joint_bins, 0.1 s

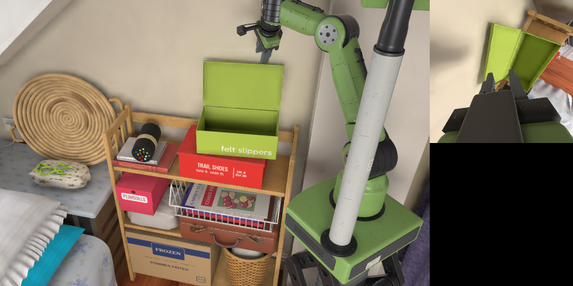R joints 6 29 23 68 47 49 69, 547 -46 1258, 45 -22 -87, -86 15 -48, 34. Torso joints 303. Camera -479 772 1819, 69 -42 -58, -52 -85 0

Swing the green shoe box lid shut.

123 136 124 118 133 126 136 91 128
